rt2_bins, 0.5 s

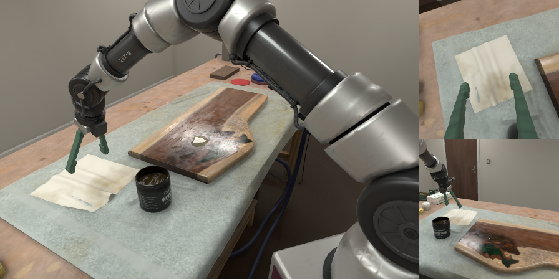R 507 -561 1036, 24 -29 -92, -77 -64 0, 96. Camera 357 152 1483, -25 -82 -51, -96 28 1

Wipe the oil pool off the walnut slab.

0 133 118 102 128 128 128 0
